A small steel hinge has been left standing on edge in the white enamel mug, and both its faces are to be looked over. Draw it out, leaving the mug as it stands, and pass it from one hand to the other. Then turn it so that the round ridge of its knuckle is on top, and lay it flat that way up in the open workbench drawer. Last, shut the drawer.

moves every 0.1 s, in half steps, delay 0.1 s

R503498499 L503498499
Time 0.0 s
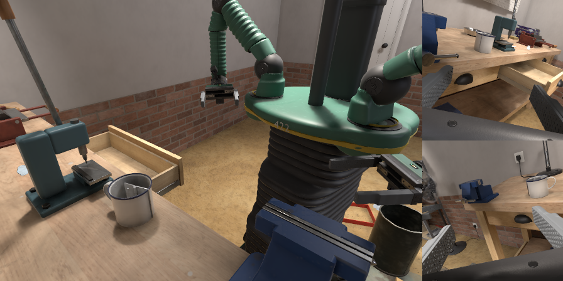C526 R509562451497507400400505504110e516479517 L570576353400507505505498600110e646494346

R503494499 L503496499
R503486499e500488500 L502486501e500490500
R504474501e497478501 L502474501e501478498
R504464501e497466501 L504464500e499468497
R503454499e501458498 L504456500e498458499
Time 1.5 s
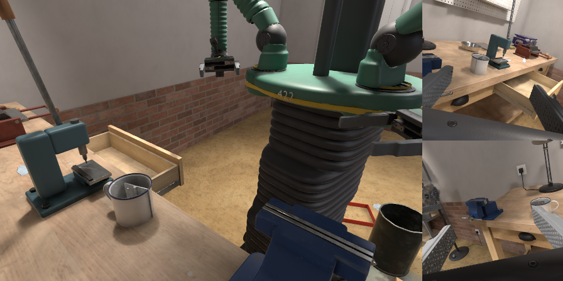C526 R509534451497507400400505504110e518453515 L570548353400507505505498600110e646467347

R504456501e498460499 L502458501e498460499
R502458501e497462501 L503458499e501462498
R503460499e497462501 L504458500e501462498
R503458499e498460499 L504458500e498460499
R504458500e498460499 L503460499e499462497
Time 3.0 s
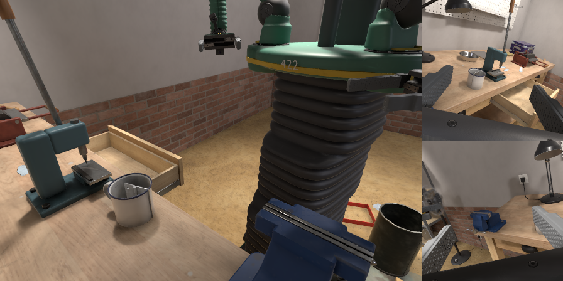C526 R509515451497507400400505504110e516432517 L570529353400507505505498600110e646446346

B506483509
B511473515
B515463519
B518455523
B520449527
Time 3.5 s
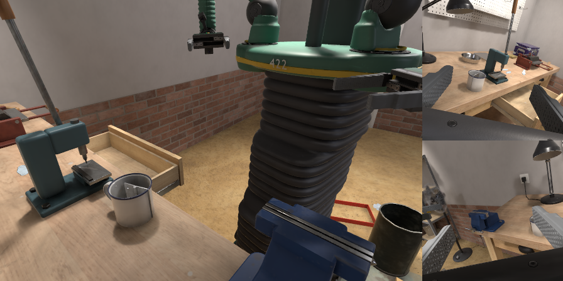C526 R498515453502508400400505499110e503432520 L564529359400507500500498600110e640446354

B523445530
B524442531
B525441532
B525441532
B524443531
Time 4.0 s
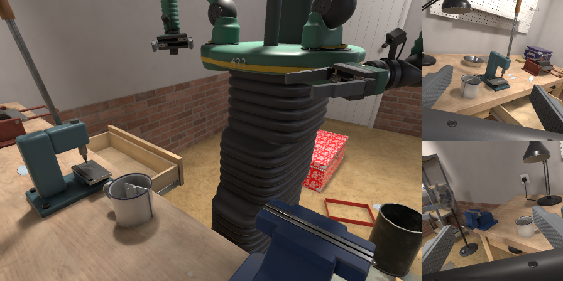C526 R467515459514507401401505487110e467432525 L544529373401507488488498599110e622446376

B522447529
B519453526
B516459521
B513467517
B509477513
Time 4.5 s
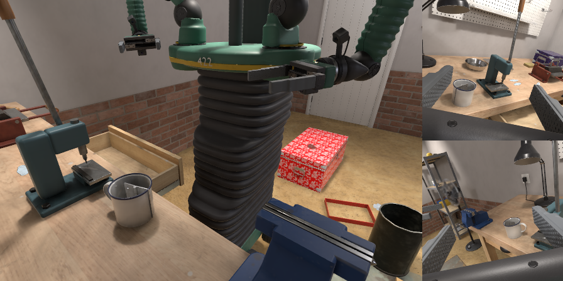C526 R441515461523507403403505477110e434432525 L526529383403507478478499598110e604446394

B505487507
hold
hold
hold
hold
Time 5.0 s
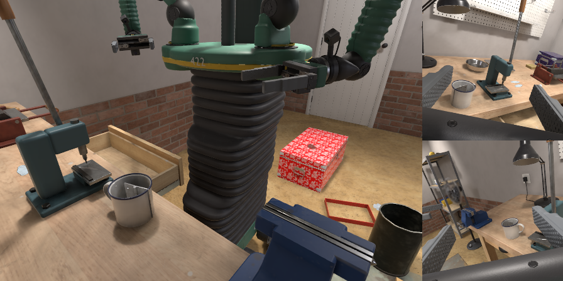C526 R438515460525507403403505475110e426432525 L524529384403507476476498597110e599447398

hold
hold
hold
hold
hold
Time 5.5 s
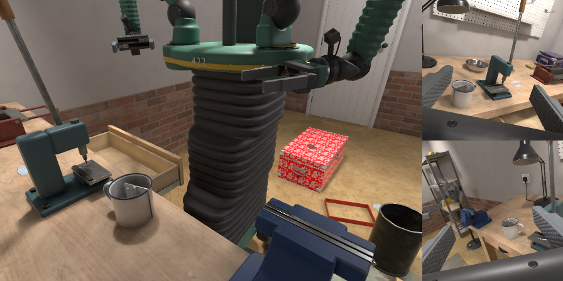C526 R437515460525507403403505475110e426432525 L524529384403507477476498597110e599446398

hold
R507512477508488501494 L480518503496504500500
R509526454519474501487 L455536506490506503496
R510530442523468501500 L442540499490504505500
R511528440523470502493 L440536494489502506497
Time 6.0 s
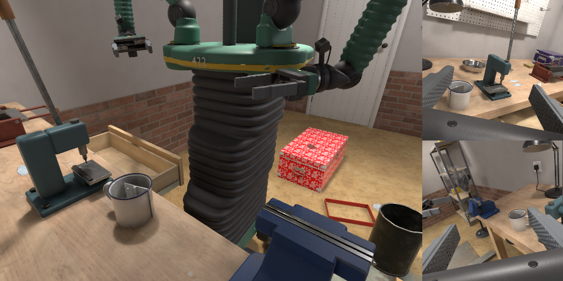C526 R439519454537515408407507464097e425431519 L518534385402504479479502598106e600453394

R518526438522470504500 L439528491488498508500
R521522435521470506492 L440520489488494508500
R524520432520470508500 L438512484487492510500
R529518427520470510492 L438508478489488511496
R533514423518470509500 L438508471493484512500
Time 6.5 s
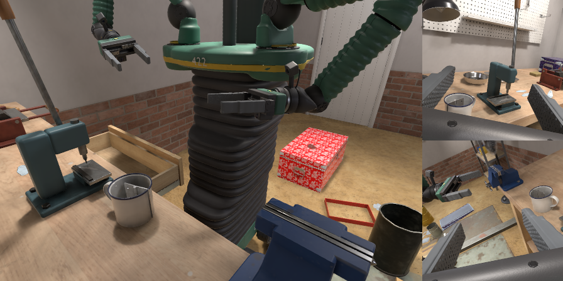C526 R444526435560534428421513440075e425429502 L500541381403493475475511596100e600474384

R537512418517470511491 L442506468495482513500
R544508414515470512500 L447504466496478511500
R553504415510470513491 L450506468498476510500
R557502415508470514500 L457510468502476507500
R559502416508472514491 L463514468505476504496
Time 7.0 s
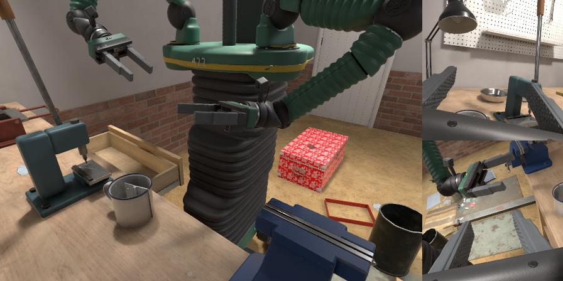C526 R456529412574550454440516421056e429430483 L485543372411481459456511589100e596497380

R560502418507472516500 L466518472507476503500
R562504419506474517489 L470520473507476503500
R560506418503476519500 L473524475508476501500
R556510417503476519490 L476528480512478498500
R550518417502476522500 L478534485512478496500
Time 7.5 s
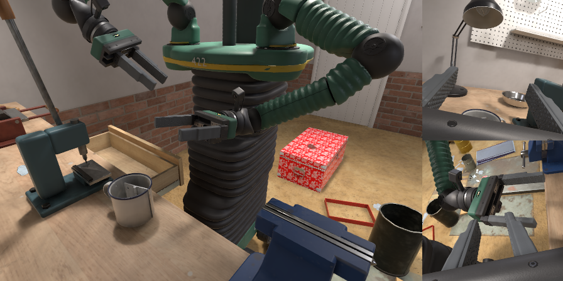C526 R472531388574563477461514409029e436436463 L476550364423483439438504578096e590516381

R540530415502480527492 L481538488513480494500
R519542413503484531500 L483542493514482492500
R497554415501490535500 L484544496514482491500
R469564426501496537500 L485546500515482489500
R447568438502502539500 L486548508515484489500
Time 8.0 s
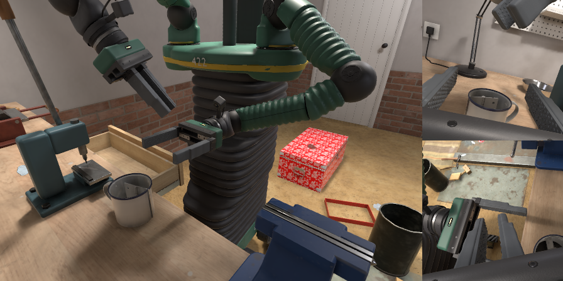C526 R478542364558581491473509404018e449451442 L471562360434496425425499566096e582530385

R427568452504508540500 L488548515516486487500
R415564464504512538500 L489550517516488487500
R408564472502514537500 L491552518518488488500
R412558478503512536500 L492548516516488487500
R440536489501508524500 L495528513510494491500
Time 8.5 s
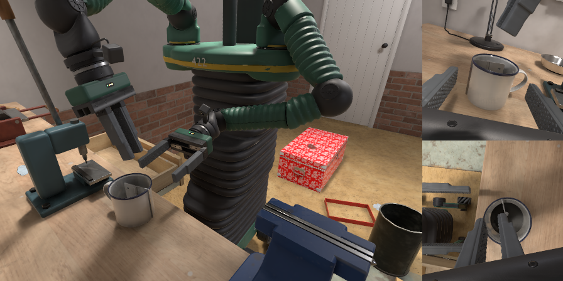C526 R459560352526596492464502407018e457469432 L468576363445515418417499555096e574540390

R474512501 L500508506
hold
hold
hold
hold
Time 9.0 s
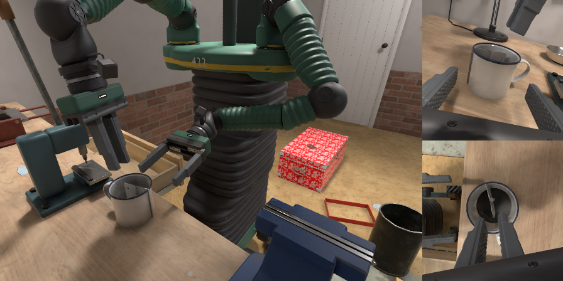C526 R454563351519598492462500408018e458474430 L468579364447519417416500554096e572543391

R496496505 L497496503
R494496509 L498494506
hold
R498496506
L499496502
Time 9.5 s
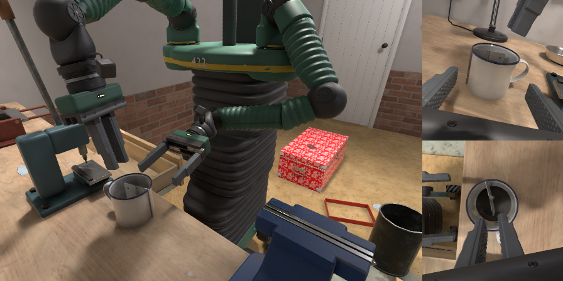C526 R453563351519598492461500408018e458473430 L468578365447519417416500554096e572543391

hold
R500498504 L498496499
R506514502 L488502482500498500500
R510534497502498501500 L475506460
R510544495 L470510450500498500500
R510542495 L472508450500498500500
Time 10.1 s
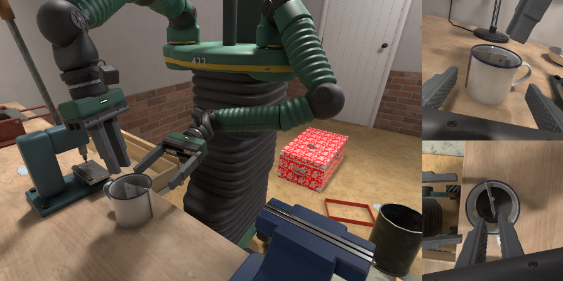C526 R454567351519598492462500408018e458478430 L465579360448519417415500553096e570543391

R509534499 L475506460
R508530501 L479504470
R507530503 L481504473
R507530503 L481502471
R504518501 L488500482
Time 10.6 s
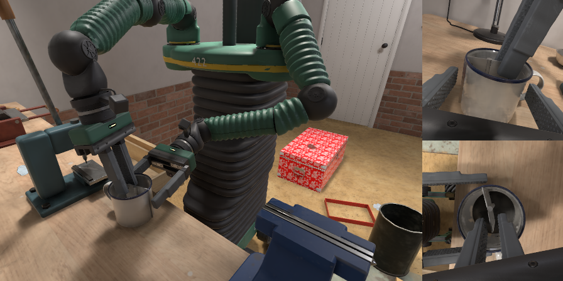C526 R456578350519598493462501407018e459489428 L459582349449519416415500552096e565543389

hold
hold
R500494506498500499482
hold
R500496506500500500500
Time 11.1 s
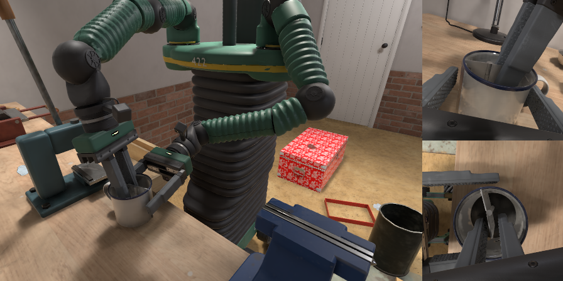C526 R457580349519598493462500407015e459492428 L457582346448519416415500552096e564542389

hold
hold
hold
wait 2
R504496506
hold
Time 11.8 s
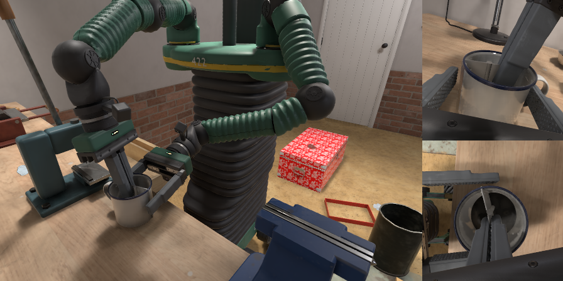C526 R457580349519598493462500407001e459491428 L457582346448519416415500552096e564542389

hold
hold
R498496506 L501498503500500500460
R495496507 L504498501500500500460
R493496508 L507496498500500500460
R490496509 L512496498500498500460
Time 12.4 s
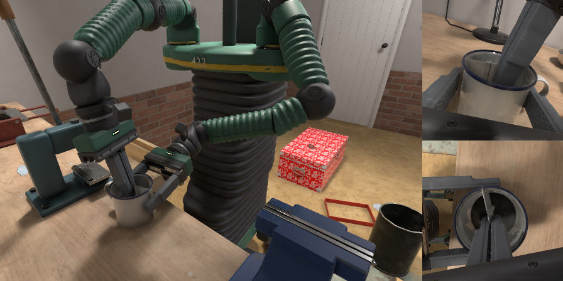C526 R457580349519598493462500407001e459491428 L457583346448519417415500553084e564542389

R487496510 L515496495500498500460
R482496512 L518496492500498500460
R479496511 L521496491
R474498511 L522496487
hold
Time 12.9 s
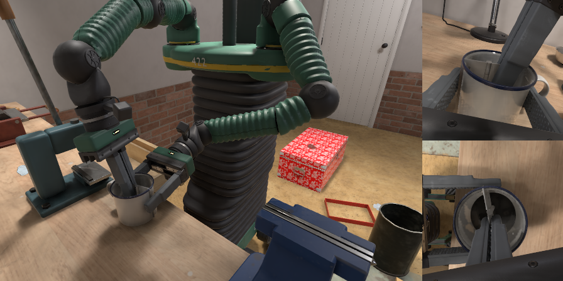C526 R458580350521598492463501407001e459489428 L458582347446520418417501555083e566541388

R473498513
hold
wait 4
L522496487
R471498512
L523496485
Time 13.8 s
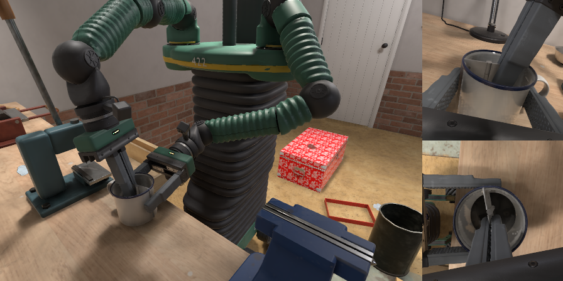C526 R458580350521597492463501407001e459489428 L458582347446520418417501556083e566541388

L525496486
hold
R469498514
hold
hold
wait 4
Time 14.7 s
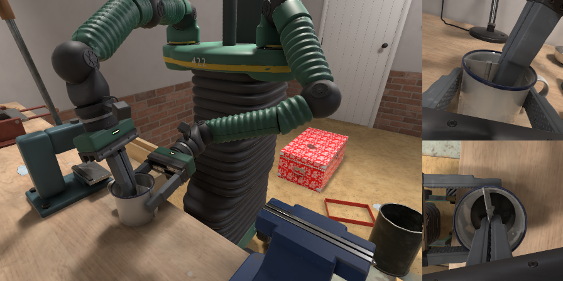C526 R458580350522597492463501407001e459489429 L458582347445520419417501556083e566540388

hold
hold
hold
hold
hold
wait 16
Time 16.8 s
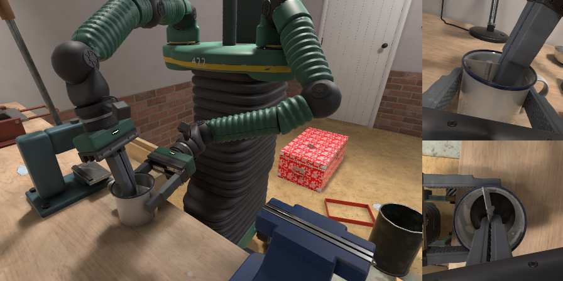C526 R458580350522597492463501407001e459489429 L458582347445520419417501556083e567540388

L524496484
hold
hold
hold
hold
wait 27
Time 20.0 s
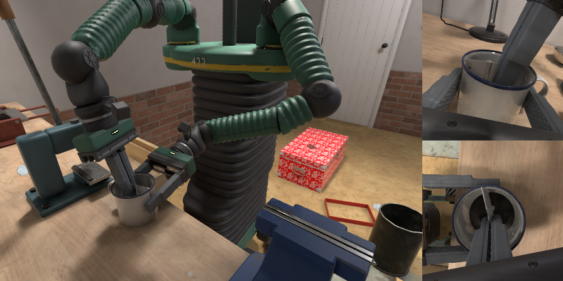C526 R458580350522597492463501407001e459489429 L458582347445520419417501556082e567540388

hold
hold
hold
hold
hold
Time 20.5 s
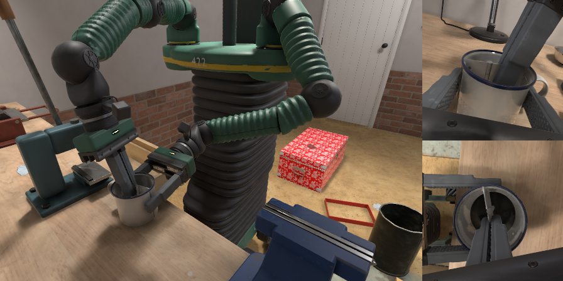C526 R458580350522597492463501407001e459489429 L458582347445520419417501556082e567540388

hold
L525496486
hold
hold
hold
hold
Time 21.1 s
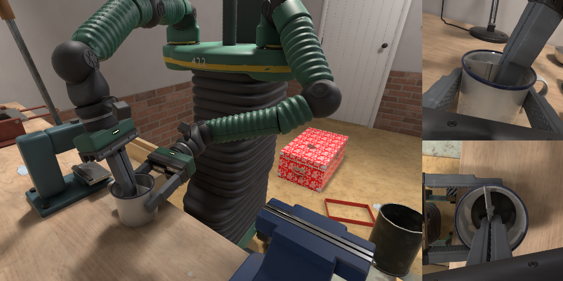C526 R458580350522597492463501407001e459489429 L458582346445520419417501556082e567540388

hold
hold
hold
hold
hold
hold
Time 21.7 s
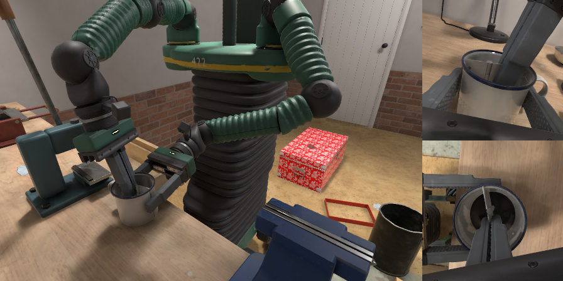C526 R458580350522597492463501407001e459489429 L458582347445520419417501556082e567540388

hold
hold
hold
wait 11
R469498514
hold
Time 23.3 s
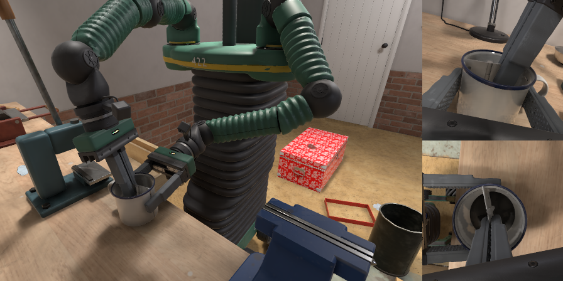C526 R458580350522597492463501407001e459489429 L458582347445520419417501556081e567540388

hold
hold
hold
hold
hold
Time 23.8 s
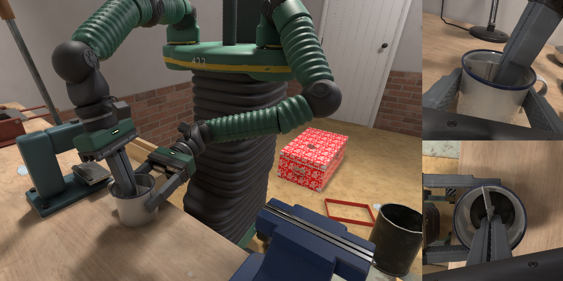C526 R458580350522597492463500407001e459488429 L458582347445520419417501556081e567540388

hold
hold
hold
hold
hold
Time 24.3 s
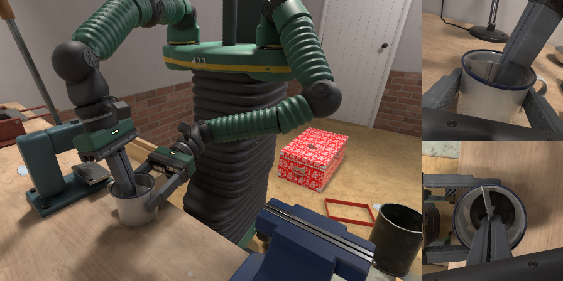C526 R458580350522597492463500407001e459489429 L458582347445520419417501556081e567540388

hold
hold
hold
hold
hold
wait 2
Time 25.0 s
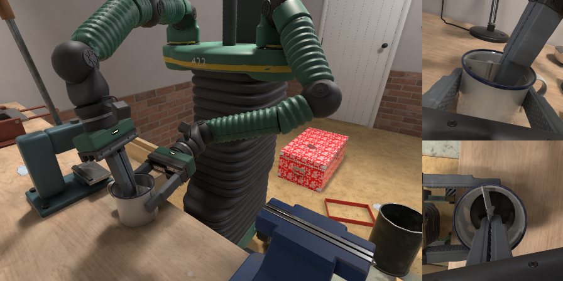C526 R458580350522597491463500407001e459488429 L458582347445520419417501556081e567540388

hold
hold
hold
hold
hold
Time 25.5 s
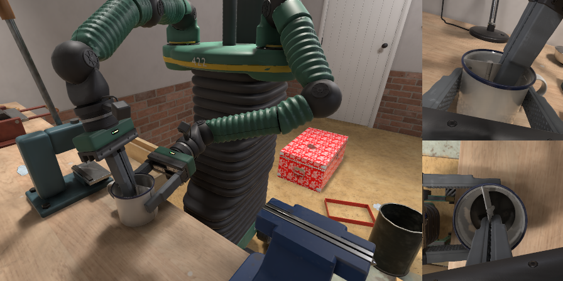C526 R458580350522597491463500407001e459488429 L458582347445520419417501556080e567540388

hold
hold
hold
hold
hold
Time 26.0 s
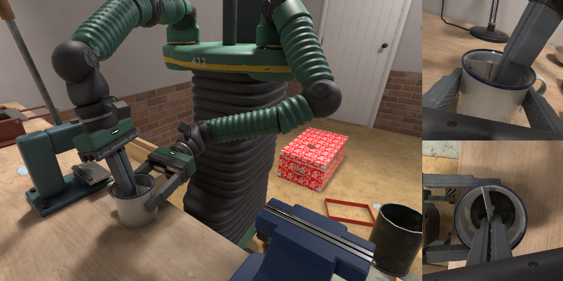C526 R458580350522597491463500407001e459488429 L458582347445520419417501556080e567540388

hold
hold
hold
hold
hold
hold
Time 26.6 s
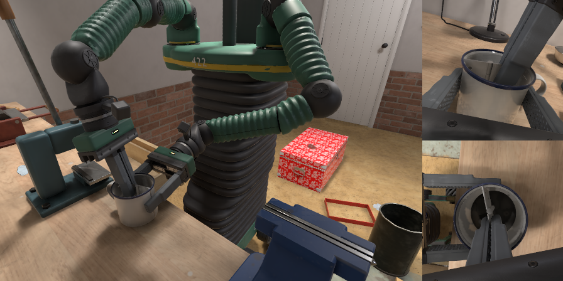C526 R458580350522597492463501407001e458489429 L458582347445520419417501556080e567540388

L524498484499490502500
hold
R470498512 L522498487
hold
R470498510
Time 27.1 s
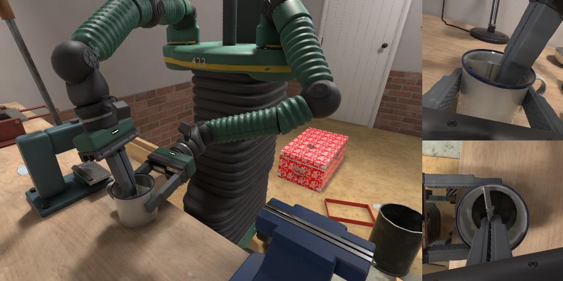C526 R458580350522597492463501407001e458489429 L458582346446519418417501556080e566541388

R472498511
hold
hold
hold
hold
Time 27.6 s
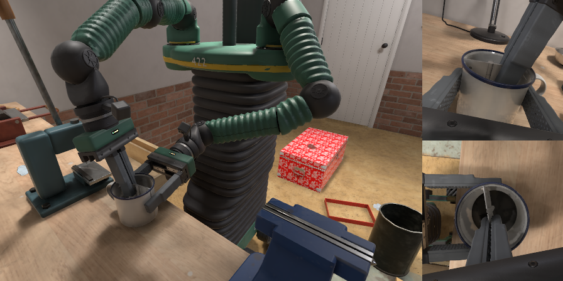C526 R458580350522597492463501407001e459489429 L458582346446519418417500555080e566541388

hold
hold
R471498512
hold
hold
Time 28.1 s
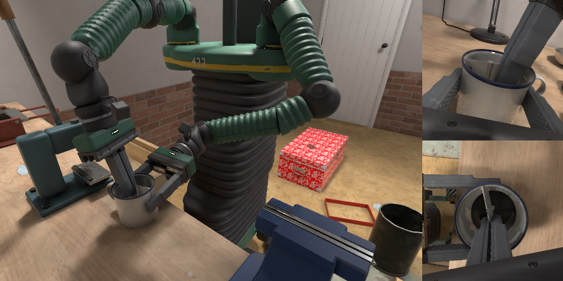C526 R458580350522597492463501407001e458489429 L458582346446519418417500555080e566541388

hold
hold
hold
hold
hold
